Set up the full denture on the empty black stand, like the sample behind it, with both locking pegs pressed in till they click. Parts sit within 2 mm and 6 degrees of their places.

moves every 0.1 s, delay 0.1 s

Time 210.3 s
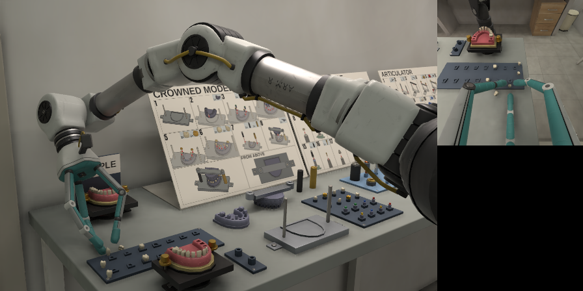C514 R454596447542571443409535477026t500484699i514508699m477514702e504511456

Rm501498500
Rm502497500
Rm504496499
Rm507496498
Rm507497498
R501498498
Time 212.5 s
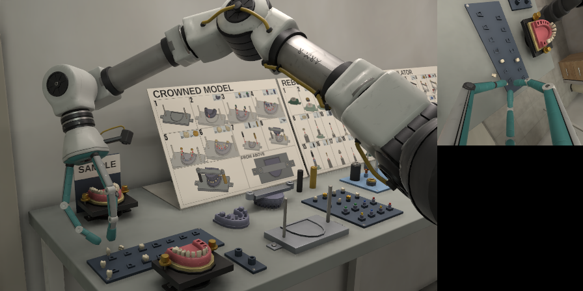C514 R454592446527589463474470408019t500484699i514508699m487508699e520499466

R505497495498447526500
R505497494499446524500
R504497495501445522500
R504498495502445520500e515504511
R504498495503444519500e514505511
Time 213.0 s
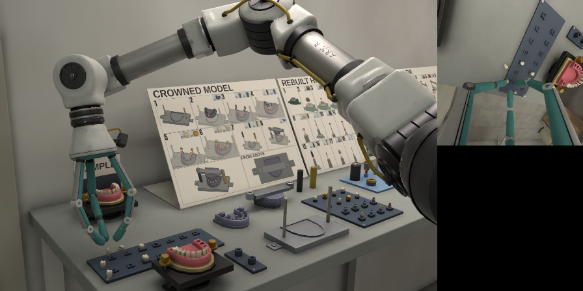C514 R455593446516596479556474421019t500484699i514508699m487508699e529496471

R505498495505444517500e513505510
R504497495506444515500e512503508
R505498494508444513500
R504499495508447510500
R503499496506463507500
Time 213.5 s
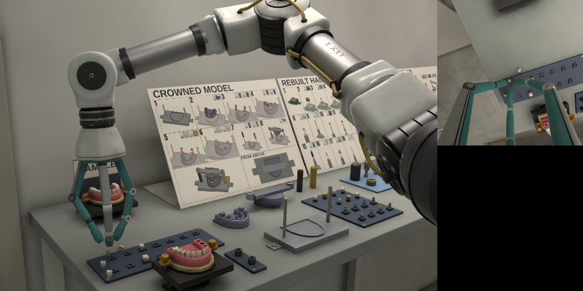C514 R456593445504600495599496487019t500484699i514508699m487508699e536497475

R502499498503480503500
hold
hold
hold
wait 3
R501499500
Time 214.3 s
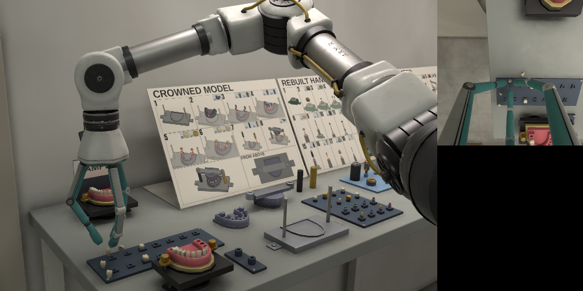C514 R456593445500600500599500512019t500484699i514508699m487508699e537497475

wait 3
R501499499500516501500
R501499498500529501500
R501498498500528500500
hold
R501498499500506500500
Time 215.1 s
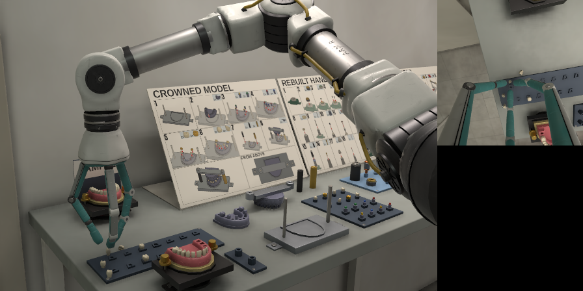C514 R456593445500600500599500489019t500484699i514508699m487508699e537495475

R501499499
hold
hold
R501503499501494500500
R501508499501489500500
